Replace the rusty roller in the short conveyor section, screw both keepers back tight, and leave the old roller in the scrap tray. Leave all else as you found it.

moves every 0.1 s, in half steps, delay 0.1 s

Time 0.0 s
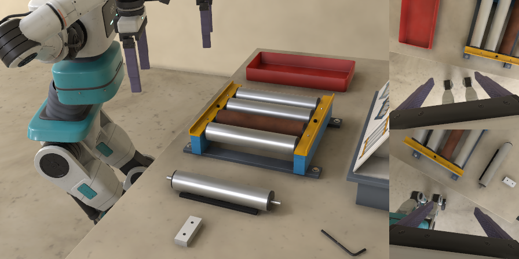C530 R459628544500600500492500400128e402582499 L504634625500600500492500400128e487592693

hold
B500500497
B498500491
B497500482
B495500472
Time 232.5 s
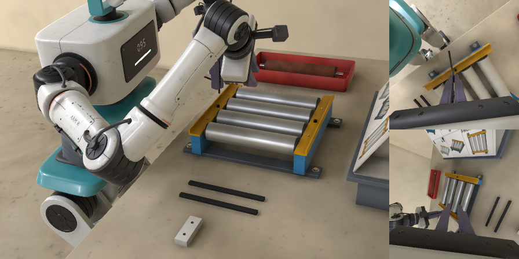C530 R526612501523571567477571433022e459612431 L508649567497600493574507567004e523587646

L511484467488412515500
L510484465488412517500
L512484464490414521500e492488505
L512484464490414523500
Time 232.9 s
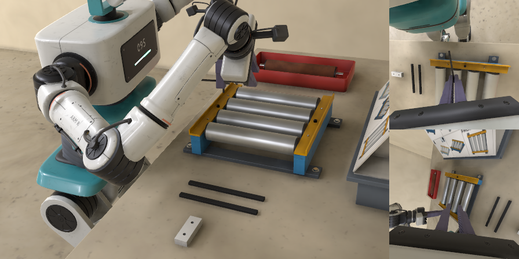C530 R526612501523571567478571433022e459612431 L510646561493598482524519595004e522586647

L510482465491416525500
L512482464491416529500
L513484466493416533500e496492502
L511484467494418535500e494488501
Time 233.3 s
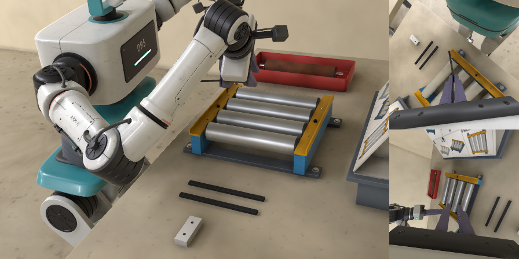C530 R526612501523571567477571433022e459612431 L513642552488594469450522584004e521584648

L510482465496418535500e496490500
L512482464496420539500e498494498
L512482464497420543500e498494498
L513482466497422545500e498494498
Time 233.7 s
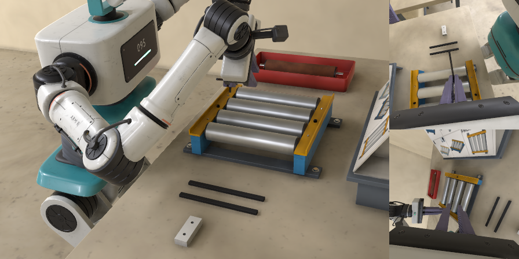C530 R526612501523571567477571433022e459612431 L516638544485590458408502538004e520582648

L513482466497424547500e498492498
L511480467497424549500
L511482467499426550500
L511484467500428552500
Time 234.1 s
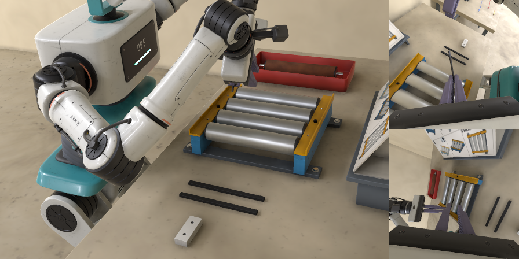C530 R526612501523571567477571433022e459612431 L518634537481583447407467482004e520580647

L509488467500430556500e499490492
R502502502 L505494467502434556500e499488492
R503514512 L501504470502440552500e501494492
R509528525 L497514472501448546500e501500494
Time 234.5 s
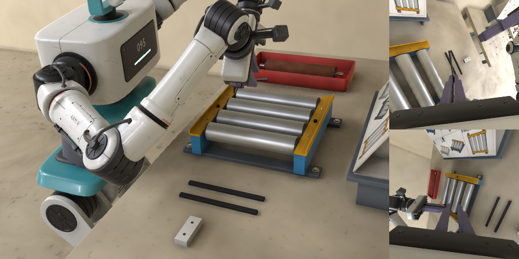C530 R527613501523571567478571433022e459612431 L519632530478575438448437442004e520578645

R515544543 L493518475499466532500e505500489
R518560556 L494520479500482518500
R519564562 L494518485501492508500
R518562558 L495512488
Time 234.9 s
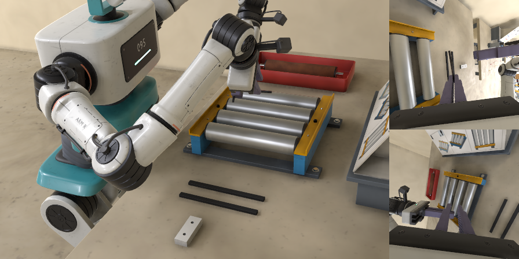C530 R530624512522571567477570433022e461616433 L518636524477571433477429433004e521578643

R515550549 L497504494
R512538537
R509524523
R505512513500500500478 L500500500
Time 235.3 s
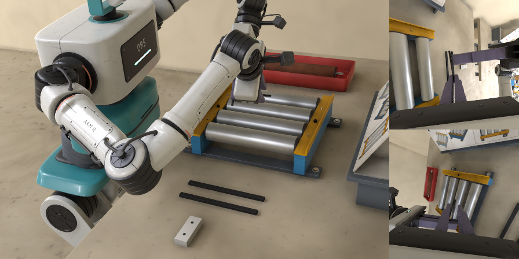C530 R533633521522571567477570433022e465622436 L518637523477571433477429433004e521578642

hold
R500502500
hold
hold
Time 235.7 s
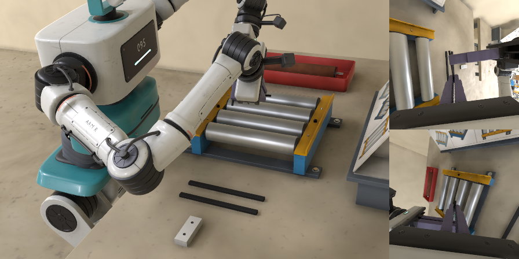C530 R534635522522571567477570433005e466623437 L518637523477571433477429433004e521578642

R500500500
hold
hold
L500500500500500500516
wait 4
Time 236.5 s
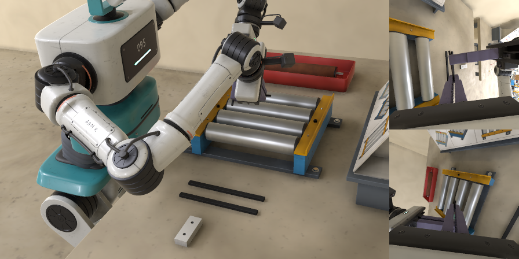C530 R534635522522571567478570433005e466623437 L518637523477571433477429433016e522578642

hold
L500496504
L503488512
L509476527
L515464547
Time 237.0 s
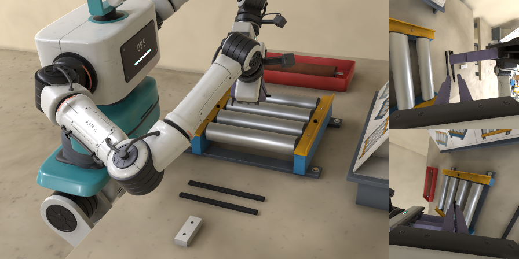C530 R534635522522571567477570433005e466623437 L518636524477571433477430433020e521578643

R500498498 L521462568500500500540
R497494494 L527468588500500500540e461522569
R497488486 L531474599500500500540e455528571
R498482478 L529480605500500502540e455536569
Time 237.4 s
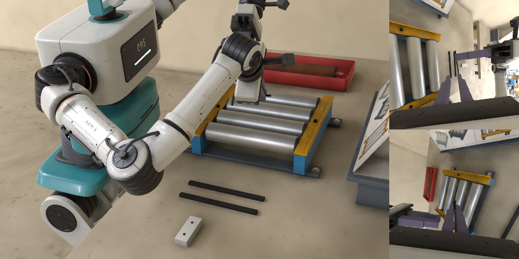C530 R533634522523571567477570433005e466623437 L523629539478571433477429433032e515581655

R503484470500504502500 L532484609502500502540e456538561
R508496461501508508500 L532484611502502500540e455536553
R513506456502518518500 L532484607502502500540
R519512456501532530500 L531486603502500500540
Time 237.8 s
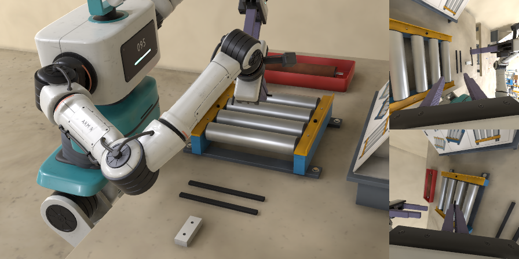C530 R534632515523571566473570434005e464621435 L530624562478570433477429433068e505590669

R521516453500544540500 L526488590502500500538
R521516453499552548500 L519490566
R521518453499558550500 L512494539
R521518453499560546500
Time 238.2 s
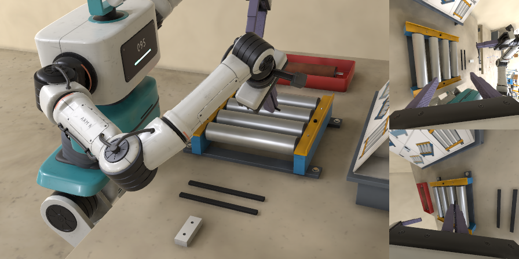C530 R538635505521577560436557449005e464617435 L536621581478571433477429433103e498596676

R521518451499560544500
R521516451499562544500e506472503
R521516453499564542500
R519516454498564540500
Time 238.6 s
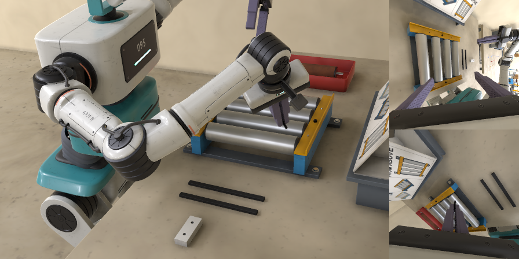C530 R543639495518584551405528486005e466612436 L536621583477571433477430433128e498596676

R519518452496566539500 L500500500
R521516451496566537500
R521516453496568535500
R521516453495568533500
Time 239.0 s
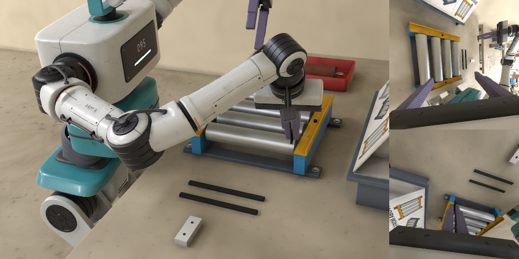C530 R547642484515590542406499534005e469608438 L536621583478571433477430433128e498596676

R521516451495568531500
R521514451493570531500
R521516451493570529500
R519516454493572525500
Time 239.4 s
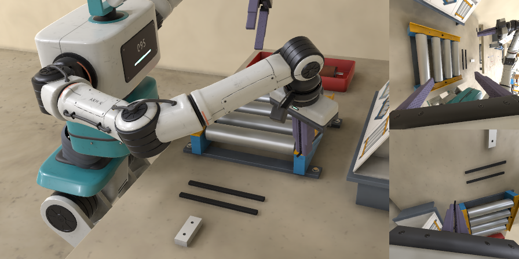C530 R551646474511594532439481577005e473605442 L536621583478571433477430433128e498596676

R519516452490572523500
R521516451490572521500
R521514453490572519500
R521514451490574517500
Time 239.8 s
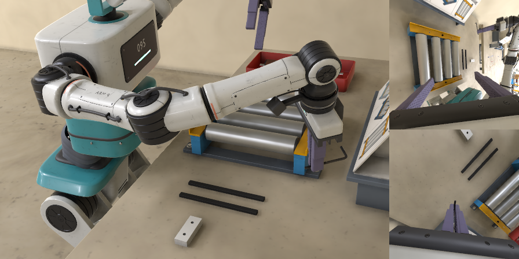C530 R555649463507597522491479597005e477602447 L536621583478571433477430433128e498596676

R519518456490574515500
R516524462487574513500
R511532473487572511500
R504540483487572509500
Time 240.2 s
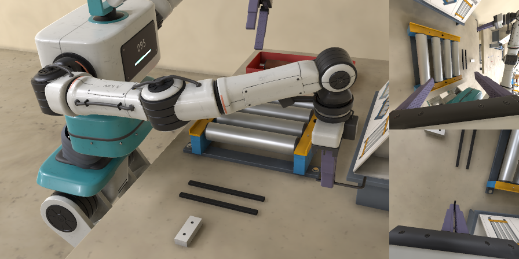C530 R559653453504599511547489587005e483600455 L536621583478571433477430433128e498596676

R501548492489564507500
R502552496490550505500
R500552498494534505500
R500550500498518502500
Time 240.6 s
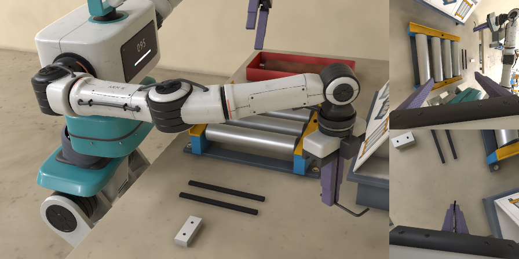C530 R560662451501600502580498560005e485604457 L536621583477571433477430433128e498596676

R500550500
R500552500
R500550500500500498500
R500548500
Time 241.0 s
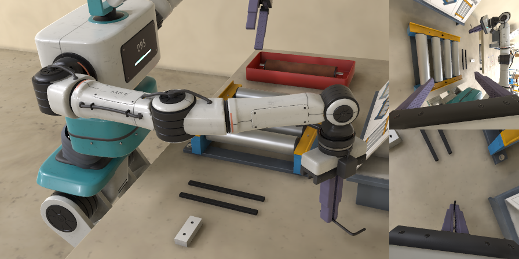C530 R560675451500600500587500550005e485609457 L536621583477571433477430433128e498596676

R500540500
R500532500
R500520500
R500512500
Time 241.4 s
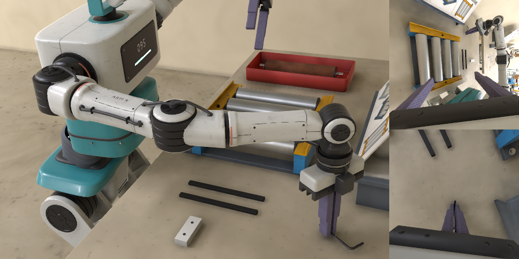C530 R560684451500600500587500550005e484614456 L536621583477571433477430433128e498596676

hold
hold
R500500500
hold
hold
R500500500500500500520
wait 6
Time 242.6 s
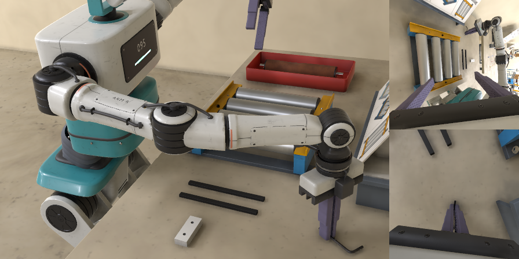C530 R560685451500600500587499550005e485615456 L536621583477571433477430433128e498596676

hold
hold
hold
R500496500
R500490500
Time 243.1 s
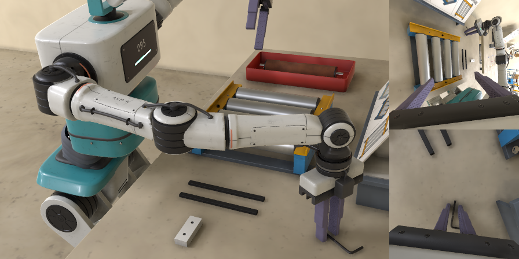C530 R560685451500600500587499550025e485615456 L536621583477571433477430433128e498596676

R500476500
R500456500
R500436500500500500540
R500416500500500502540
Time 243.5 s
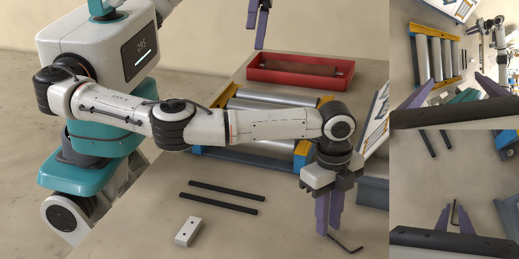C530 R560681451500600500587499550025e484612456 L536621583477571433477430433128e498596676

R500406500500500502540
R500404502500500500540
R498418500500500500540
R498440500500500500540
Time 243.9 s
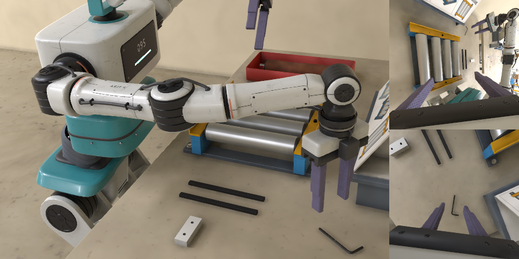C530 R560663451500600500587500550059e485602458 L536621583477571433477430433128e498596676

R500466500500500500540
R500486500500500500522
hold
hold
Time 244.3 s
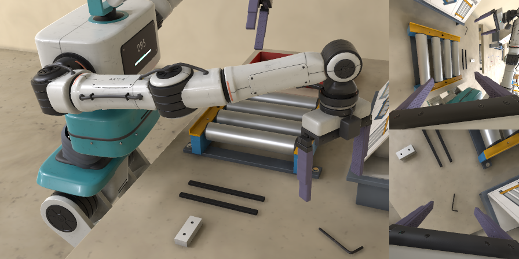C530 R560651451501600500587499550128e486598461 L536621583477571433477430433128e498596676

hold
hold
hold
hold
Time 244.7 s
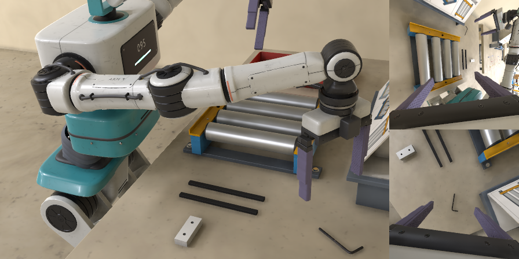C530 R560651451501600500587499550128e486598460 L536621583477571433477430433128e498596676

hold
hold
hold
hold
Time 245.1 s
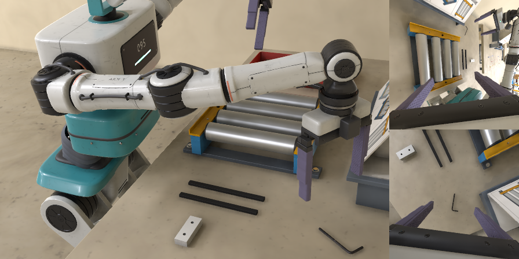C530 R560651451500600500587499550128e486598460 L536621583477571433477430433128e498596676

done
